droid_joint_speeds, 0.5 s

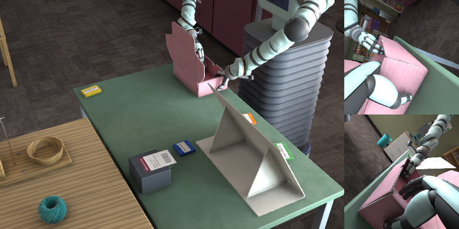R joints 55 53 -72 96 114 -36 -50, 447 -89 853, 14 20 -97, 2 98 20, 52, tips 13 7 104, 18 72 105, 3 72 105. L joints 81 52 -116 97 45 6 2, 460 114 820, 35 -11 -93, 4 99 -11, 4, tips 13 -30 104, 15 -46 104, 4 -46 105. Torso joints 290. Base. Camera 1421 1503 1901, -37 -71 -59, -88 47 0

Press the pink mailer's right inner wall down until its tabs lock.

[0.31, -0.09, -0.37, -0.01, -0.65, 0.01, 0.66, 0.55, -0.002, 0.011, 0.000, 0.002, -0.011, 0.000, 0.000, -0.007, 0.000, 0.00, 0.00, 0.00, 0.00, 0.00, 0.00, 0.00, 1.00, 0.000, 0.000, 0.000, 0.001, -0.004, 0.004, 0.000, 0.000, 0.000, 0.000, 0.000, 0.000, 0.000]
